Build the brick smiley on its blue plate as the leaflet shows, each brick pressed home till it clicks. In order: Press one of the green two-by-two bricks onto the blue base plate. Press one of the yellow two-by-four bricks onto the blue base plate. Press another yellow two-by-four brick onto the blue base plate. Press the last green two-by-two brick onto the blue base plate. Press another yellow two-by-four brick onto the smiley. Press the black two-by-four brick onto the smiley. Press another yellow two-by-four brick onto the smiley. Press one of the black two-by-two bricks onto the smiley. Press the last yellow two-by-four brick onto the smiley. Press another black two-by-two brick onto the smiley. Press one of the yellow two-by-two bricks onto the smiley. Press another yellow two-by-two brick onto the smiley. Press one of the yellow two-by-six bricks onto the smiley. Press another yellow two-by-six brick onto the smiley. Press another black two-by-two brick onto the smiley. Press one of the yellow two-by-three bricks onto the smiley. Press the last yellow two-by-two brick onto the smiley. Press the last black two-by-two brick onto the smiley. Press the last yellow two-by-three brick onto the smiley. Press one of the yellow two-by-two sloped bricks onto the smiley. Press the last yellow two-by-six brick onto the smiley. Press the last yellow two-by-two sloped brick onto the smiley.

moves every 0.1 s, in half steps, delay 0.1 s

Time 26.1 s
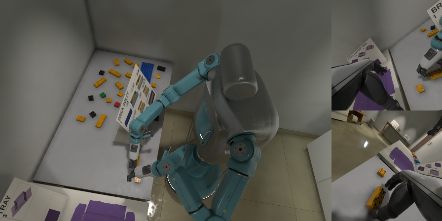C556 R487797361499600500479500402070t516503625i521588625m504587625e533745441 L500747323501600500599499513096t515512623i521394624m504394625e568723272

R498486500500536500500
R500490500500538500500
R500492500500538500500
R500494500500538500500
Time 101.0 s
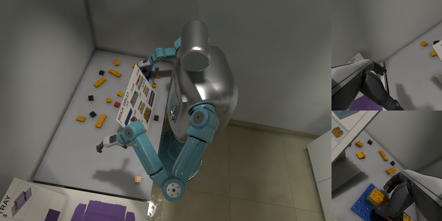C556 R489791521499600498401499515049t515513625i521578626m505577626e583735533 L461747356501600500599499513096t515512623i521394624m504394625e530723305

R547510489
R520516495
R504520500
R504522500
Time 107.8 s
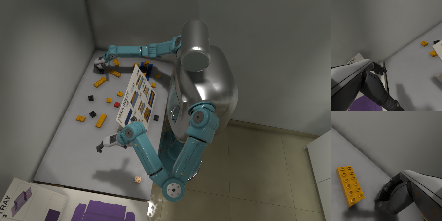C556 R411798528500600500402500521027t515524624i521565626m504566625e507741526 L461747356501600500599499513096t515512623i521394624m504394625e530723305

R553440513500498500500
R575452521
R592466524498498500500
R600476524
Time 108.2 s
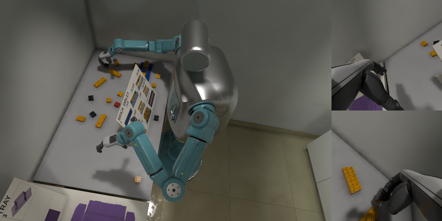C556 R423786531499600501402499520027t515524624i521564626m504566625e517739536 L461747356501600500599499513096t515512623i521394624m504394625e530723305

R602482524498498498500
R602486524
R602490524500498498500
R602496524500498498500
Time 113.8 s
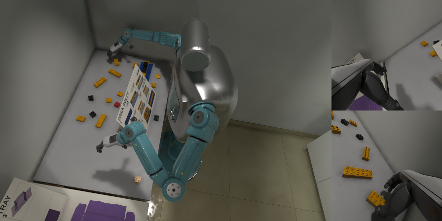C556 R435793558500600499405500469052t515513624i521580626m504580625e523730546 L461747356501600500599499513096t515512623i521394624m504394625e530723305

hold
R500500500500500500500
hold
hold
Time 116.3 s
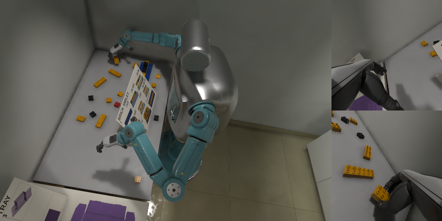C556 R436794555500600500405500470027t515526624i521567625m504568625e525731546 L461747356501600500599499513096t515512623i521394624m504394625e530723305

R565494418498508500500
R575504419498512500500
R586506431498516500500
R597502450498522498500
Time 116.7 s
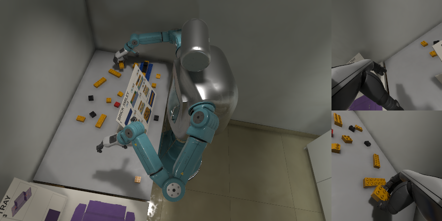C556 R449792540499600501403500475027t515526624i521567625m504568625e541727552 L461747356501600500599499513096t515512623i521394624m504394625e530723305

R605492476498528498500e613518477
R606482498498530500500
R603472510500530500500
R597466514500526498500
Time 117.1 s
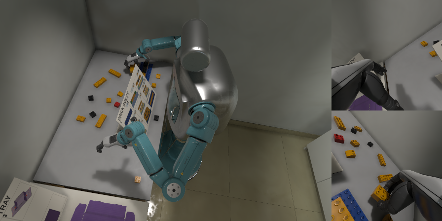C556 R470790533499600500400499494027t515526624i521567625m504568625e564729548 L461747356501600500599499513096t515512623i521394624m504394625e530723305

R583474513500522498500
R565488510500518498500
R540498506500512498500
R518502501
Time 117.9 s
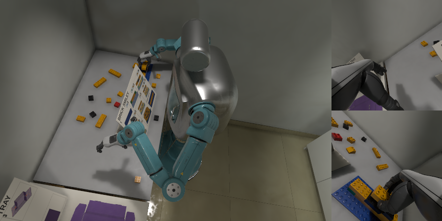C556 R490785536499600500401499513027t515526624i521567625m504568625e586727538 L461747356501600500599499513096t515512623i521394624m504394625e530723305

R500530500496500500500
R502528502
R500518502
R500512504
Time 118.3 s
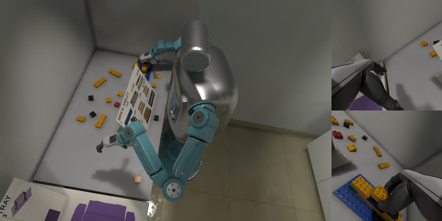C556 R490789536500600498401500513027t515526624i521567625m504568625e585728538 L461747356501600500599499513096t515512623i521394624m504394625e530723305

hold
hold
R500502500
hold
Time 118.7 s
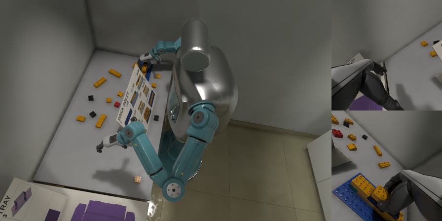C556 R490791537499600499401500513027t515526624i521567625m504568625e585729537 L461747356501600500599499513096t515512623i521394624m504394625e530723305

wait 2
R502502500t501517496i499488497m500494499
R502506500500500502500
R502512500m500494498
R502514500
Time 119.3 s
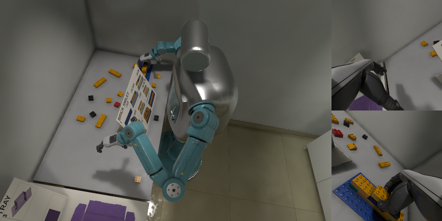C556 R490791537499600499401499513027t515526624i521567625m504567625e585729537 L461747356501600500599499513096t515512623i521394624m504394625e530723305

hold
hold
R502506502
R500500502
R500498502
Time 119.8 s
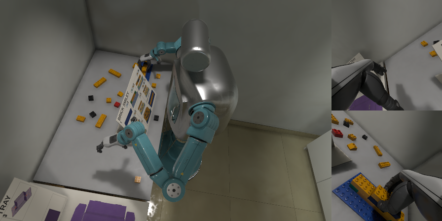C556 R490792537498600499401498513026t515526624i521567625m504567625e585729537 L461747355501600500599499513096t515512623i521394624m504394625e530723305

R500494500t501516496i500490497m500495499
hold
hold
hold
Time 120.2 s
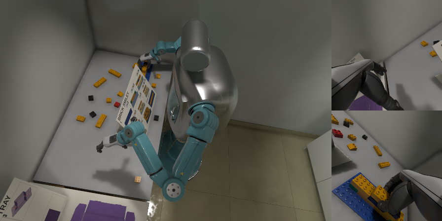C556 R490791537499600499401499513027t515525624i521567625m504567625e585729537 L461747356501600500599499513096t515512623i521394624m504394625e530723305

hold
hold
R500498500
hold
R500498500
R500498500
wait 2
R500502500t500508498i500495499m500497499
R500504500t500499500i500499500m500499500
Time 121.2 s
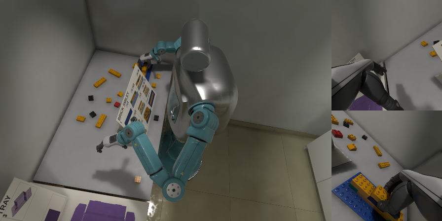C556 R490791537499600499401499513027t515525624i521567625m504567625e585729537 L461747356501600500599499513096t515512623i521394624m504394625e530723305

Ri500501500m500501500
R500498500t500499500i500502500m500502500
R500490500t500499500i500503500m500503500
R500482500t500498500i500503500m500503500
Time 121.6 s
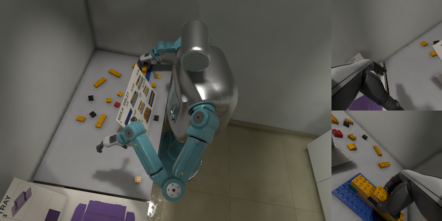C556 R490791537498600499401499513031t515523624i521568625m504568625e585729537 L461747356501600500599499513096t515512623i521394624m504394625e530723305

R500476500t500492500i500508500m500508500
R506474500t500490500i500510500m500510500
R532484496t500492500
R556496491t500496500e553492457
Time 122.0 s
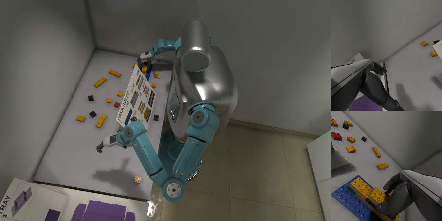C556 R490786537498600499401499513044t515517625i521576626m504576625e586727538 L461747356501600500599499513096t515512623i521394624m504394625e530723305

R546508493e541504457
R520516497
R504522500
R504522500
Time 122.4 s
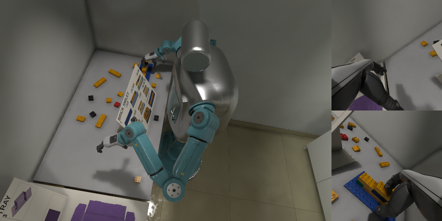C556 R498787535498600499401498513052t515513624i521580626m504580625e594726531 L461747355501600500599499513096t515512623i521394624m504394625e530723305

R508526500
R508532500i500502500m500502501
R508536500
R510534499
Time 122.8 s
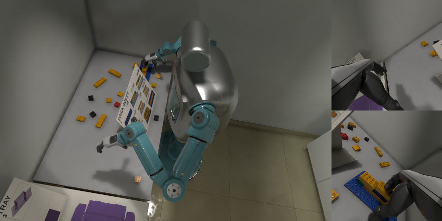C556 R498789535495600500401496513051t515513624i521579625m504579624e595727530 L462747355500600500599499513096t515512623i521394624m504394625e530723305

Ri501503501m501503502
hold
Ri501503501m501503503
hold
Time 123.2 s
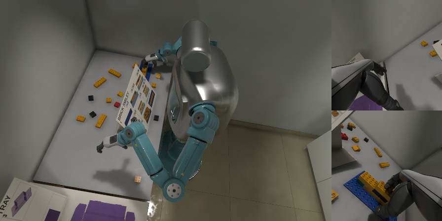C556 R498789535493600500401493513052t515513624i521579625m504580624e595727529 L462747355500600500599499513096t515512623i521394624m504394625e530723305

hold
R502512500i501503501
R496496502m501503503
R494492502495500490500
R494492500
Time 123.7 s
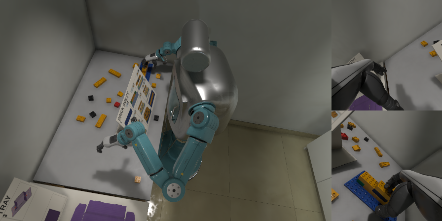C556 R498788535496600499401496513053t515513624i522581626m505580626e595727530 L461747356501600500599499513096t515512623i521394624m504394625e530723305

R494480496500498502500i499499500m500502501e500508492
R484466495503496510500m499500500e503516482
R456462495502494506500m499498499e472526508
R424464495502494500500m499498498e430530542
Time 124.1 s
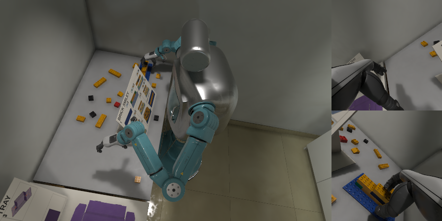C556 R496784535495600499401495512055t515513624i521581626m505583627e594728529 L461747356500600500599499513096t515512623i521394624m504394625e530723305

R399466494500494498500
R393470492500492498500
R391472489500492498500
R389474489500494498500
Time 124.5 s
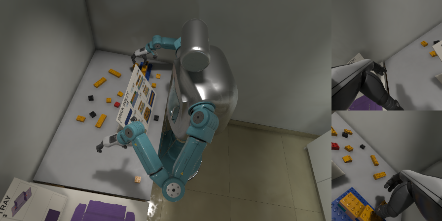C556 R478777534495600499400495507053t515513624i521581626m504581625e576734540 L461747356501600500599499513096t515512623i521394624m504394625e530723305

R387476491500494498500
R387478491502492498500
R387478491502492498500
R389480491500494498500
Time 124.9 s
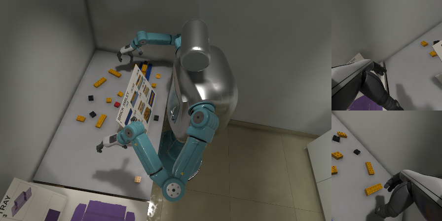C556 R454772531498600499400498501053t515513624i521581626m504581625e549732549 L461747356501600500599499513096t515512623i521394624m504394625e530723305

R393482492500494500500
R401484492500492500500
R417488491500492500500
R439494490498494500500
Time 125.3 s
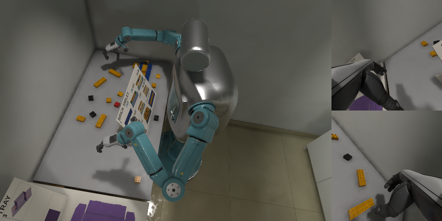C556 R432768530500600500400500497053t515513624i521581626m504581625e526728548 L461747356501600500599499513096t515512623i521394624m504394625e530723305

R467500492
hold
hold
R500500498
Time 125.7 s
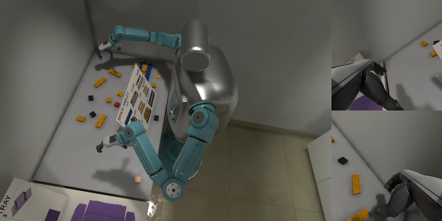C556 R424767529500600499400500495053t515513624i521581626m504581625e518729545 L461747356501600500599499513096t515512623i521394624m504394625e530723305

hold
B499503503
R500500500 B494513513
B487526526
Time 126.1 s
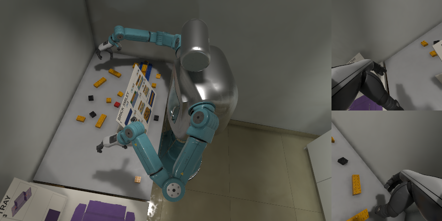C556 R423767528500600499400500494053t515513624i521581626m504581625e518729544 L462747355501600500599499513096t515512623i521394624m504394625e531723305

B480538537
B476546545
B474550549
B475548547
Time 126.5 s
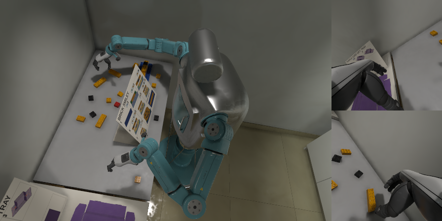C556 R424767498500600499401500484053t515513624i521581626m504581625e516729524 L480747330501600500597499524096t515512623i521394624m504394625e554723288

B478542542
B484533533
B490520521
hold
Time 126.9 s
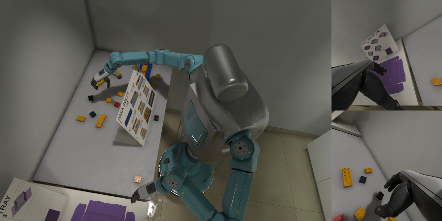C556 R429767461500600500404500471053t515513624i521581626m504581625e516729499 L507747302500600501593500536096t515512623i521394624m504394625e585723270

hold
hold
hold
hold
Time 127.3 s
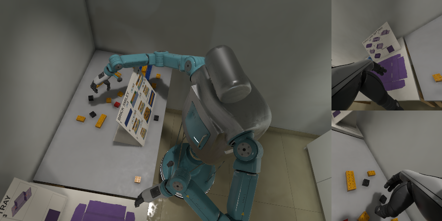C556 R429767459500600499405500470053t515513624i521581626m504581625e516729497 L509747300501600500593499537096t515512623i521394624m504394625e588723268

hold
hold
hold
R502494498500498500500
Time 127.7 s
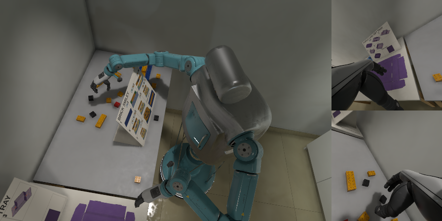C556 R429767458500600499405500470053t515513624i521581626m504581625e516729497 L509747300500600500593499537096t515512623i521394624m504394625e588723268

R509470494500492500500
R521444488500484500500
R540424481500478500500
R558414477500474500500
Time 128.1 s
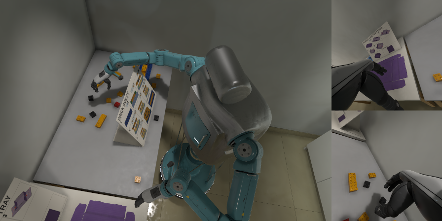C556 R431761457500600499407500464053t515513624i521581626m504581625e516727499 L509747300500600500593499537096t515512623i521394624m504394625e588723268

R568414476500470500500
R576420476500468500500
R583428480500464498500
R591438483500462498500e530480526
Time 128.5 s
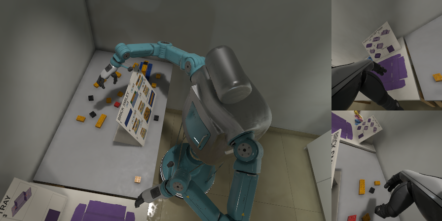C556 R444743452499600500416499446053t515513624i521581626m504581625e520718506 L509747300500600500593499537096t515512623i521394624m504394625e588723268

R592452485498460498500e530504514
R592468487498460498500e529522506
R594486490500458498500e531534500
R595504492500458498500
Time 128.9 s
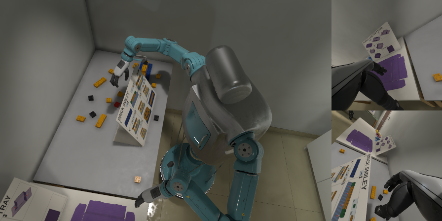C556 R464733449499600499435499424053t515513624i521581626m504581625e526717510 L509747300500600501593499537096t515512623i521394624m504394625e588723268

R597524492501460496500
R598542490501462496500
R594560488500466498500
R586574486500470498500
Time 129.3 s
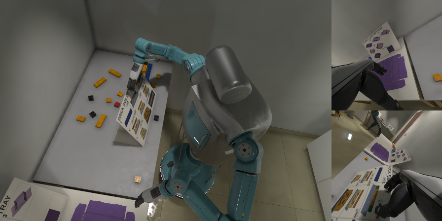C556 R484737447499600500459500409053t515513624i521581626m504581625e536728508 L509747300500600501593499537096t515512623i521394624m504394625e588723268

R576582486500476498500
R570588485500480498500
R563594482500484500500
R557598480500486500500
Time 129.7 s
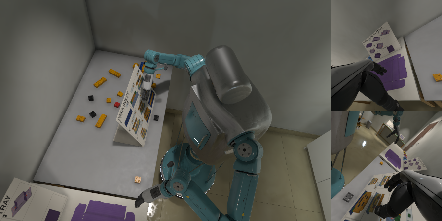C556 R500754444500600500477500403053t515513624i521581626m504581625e554740504 L509747300500600500593499537096t515512623i521394624m504394625e588723268

R551598479500488500500
R545600478500492498500e573516469
R539598479500494500500e561516467
R530594481500494500500e548512473
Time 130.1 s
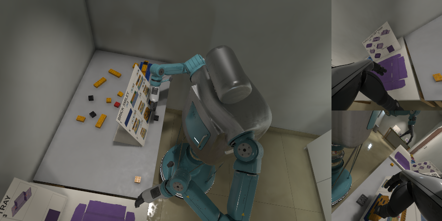C556 R511775439500600500485500401053t515513624i521581626m504581625e571744498 L509747300500600500593499537096t515512623i521394624m504394625e588723268

R521578488500494500500e530508479
R512556492500496500500
R505530497
hold
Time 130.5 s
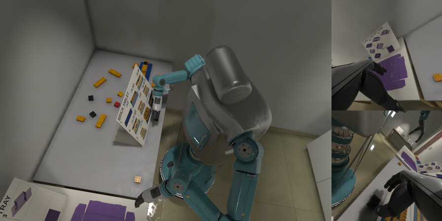C556 R516791436500600500489500401053t515513624i521581626m504581625e578746493 L509747300500600500593499537096t515512623i521394624m504394625e588723268

R500502500
R500500500
hold
R500512502t500505500i500495500m500495500
R499536504
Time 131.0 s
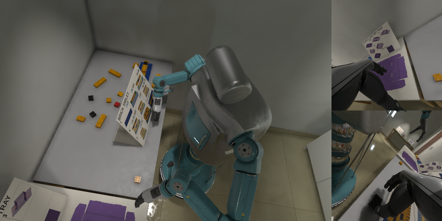C556 R516793436500600500489500401053t515513624i521581626m504581625e579746493 L509747300500600500593499537096t515512623i521394624m504394625e588723268

R499548504i500494500m500495500
R500544502t500504500i500493500m500495500
R500530500t500504500i500493500m500495500
R500516498t500504500i500493500m500495500
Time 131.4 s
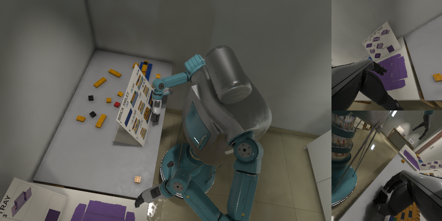C556 R516801437500600500489500401042t515518625i521574626m504575625e579747492 L509747300500600500593499537096t515512623i521394624m504394625e588723268

R500508500t500504500i500493500m500495500
Rt500505500i500493500m500495500
Rt500505500i500492499m500495500
Rt500500499i500498499m500495500
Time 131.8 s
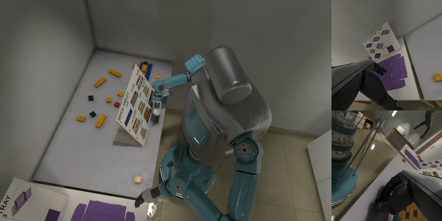C556 R516803437500600500489500401031t515522625i521566626m504568625e579747491 L509747300500600500593499537096t515512623i521394624m504394625e588723268

Rm500494500
Rt501507499i500494499m500499500
Rt501515498i500491498m500499499
Rt501520496i500488497m500498498
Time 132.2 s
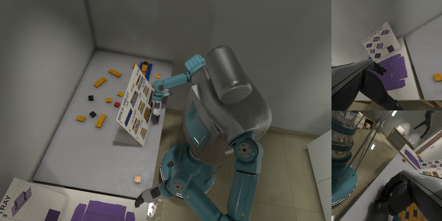C556 R516803437500600500489500401029t515520624i521564626m504564626e579747491 L509747300500600500593499537096t515512623i521394624m504394625e588723268

Rt501519496i499487496m501496498
R498494500
R498472500t502518496m500495498
R498448500500504502500e505494505
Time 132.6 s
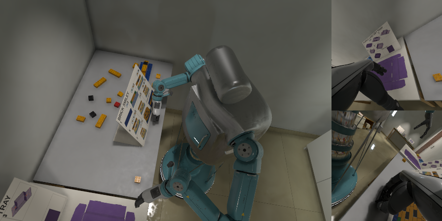C556 R516803437500600500489500401027t514523624i521564626m504566625e579747491 L509747300500600500593499537096t515512623i521394624m504394625e588723268

R502444511500516500500e524490501
R505452525500528500500
R506460540500536500500
R507464550500538500500
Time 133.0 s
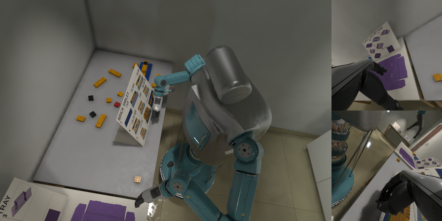C556 R516792439499600500478500402027t514523625i521564626m504565625e584745492 L509747300500600500593499537096t515512623i521394624m504394625e588723268

R507466560500540500500
R507470567500540500500
R508472573500540500500e552470484
R506474576500538500500e546476482
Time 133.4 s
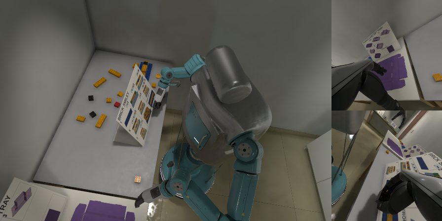C556 R518785452499600500451500413027t514523625i521564626m504565625e596738490 L509747300500600501593499537096t515512623i521394624m504394625e588723268

R503476578502538498500
R500478582502540498500
R496482585500540500500
R493484588500540500500
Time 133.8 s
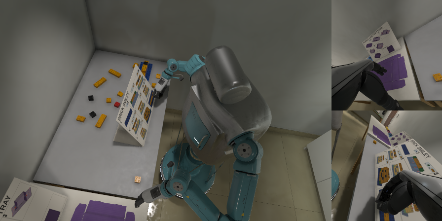C556 R519780468500600500429500430027t514523625i521564626m504565625e604733488 L509747300500600500593499537096t515512623i521394624m504394625e588723268

R487486589500540500500
R482490590502538500500
R474494591502538500500
R466496591502540500500e471514515
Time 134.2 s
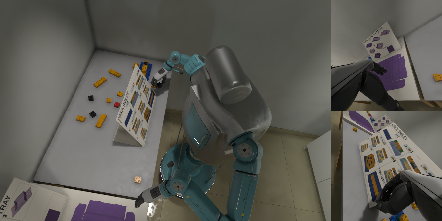C556 R516777487500600500412500453027t514523625i521564626m504565625e606732488 L509747300500600500593499537096t515512623i521394624m504394625e588723268

R456500591500540500500e459520521
R448504588500540500500t503518496e450520525
R439510584502540500500e441520529
R429514580502538500500e433522530
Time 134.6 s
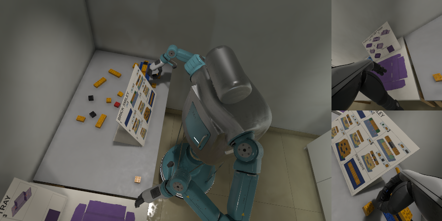C556 R507777506500600499402500481027t514523625i521564626m504565625e598735492 L509747300500600500593499537096t515512623i521394624m504394625e588723268

R423522569502538498500e426526524
R424526557502536498500
R440526537502528500500
R462524519502520500500
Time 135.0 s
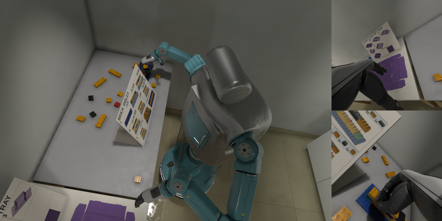C556 R492781521501600499400501508027t515523625i521564626m504565625e583740498 L509747300500600500593499537096t515512623i521394624m504394625e588723268

R482516507502512500500
R494506501
hold
hold
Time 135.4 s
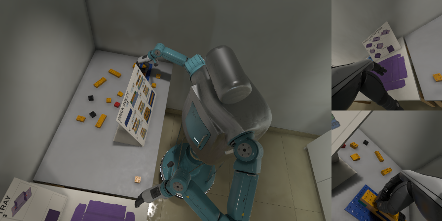C556 R487784524501600500402501518027t515523625i521564626m504565625e578742498 L509747300500600500593499537096t515512623i521394624m504394625e588723268

R500520502
R499536504500498502500
R499532504
R500520502
